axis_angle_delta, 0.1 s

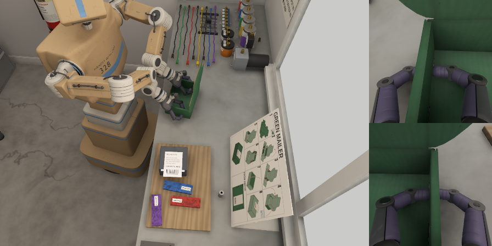R 522 -99 12, 72 1 -69, 1 -100 0, 4, tips 0 -8 127, 0 13 130. L 515 88 4, 73 19 -65, 17 -98 -8, 5, tips 0 10 127, 0 -12 131. Base. Camera 738 -817 1101, -15 52 -84, 95 30 2

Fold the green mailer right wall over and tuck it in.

right position: 0.2 0.1 -0.5; rotation: 0.21 -0.95 0.24 2.7; gripper: 0.0; thumb: 0.0 0.8 -0.6; index: 0.0 -2.3 -1.6
left position: -0.1 -0.1 -0.9; rotation: 0.23 -0.97 -0.02 1.5; gripper: 0.0; thumb: 0.0 -0.2 0.0; index: 0.0 1.1 -0.7
base: 0.0 0.0 0.0
